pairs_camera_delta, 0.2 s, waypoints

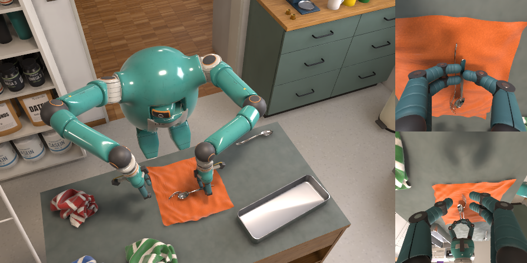R -186 213 1290, 25 56 79, -32 -72 62, 30, tips 0 -24 146, 12 23 147, -12 23 146. L 27 227 1406, 1 66 75, 33 71 -62, 2, tips 0 11 130, 12 -8 131, -12 -7 131. Base. Camera 2101, -1 -66 -76

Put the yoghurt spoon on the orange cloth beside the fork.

R: position x=+0 y=+0 z=+0 grip=+1 thumb thumb_x=+0 thumb_y=+0 thumb_z=+0 index index_x=+0 index_y=+0 index_z=+0 middle middle_x=+0 middle_y=+0 middle_z=+0 | L: position x=-4 y=+2 z=+2 grip=-2 thumb thumb_x=+0 thumb_y=-7 thumb_z=-5 index index_x=+0 index_y=+2 index_z=-1 middle middle_x=+0 middle_y=+3 middle_z=-1 | base forward=+0 left=+0 turn_left=+0.0
